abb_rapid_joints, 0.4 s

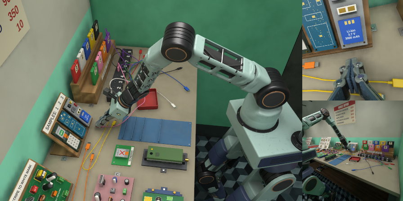R joints 8 55 -22 107 -42 -29 -137, 617 -244 34, 63 -14 -77, -21 -98 1, 0. Torso joints 396. Base. Camera 547 647 1044, -13 -69 -71, -98 18 0
MoveAbsJ [8.4,55.1,-22.1,107.4,-42.2,-29.5,-137.2], vmax, fine, tool0;
g_MoveTo 0.0;
Set_torso [396.5];
Set_base [0.0,0.0,0.0];

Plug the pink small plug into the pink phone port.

MoveAbsJ [6.8,55.7,-22.4,107.5,-40.3,-29.3,-137.6], vmax, fine, tool0;
Set_base [0.0,-0.1,0.0];
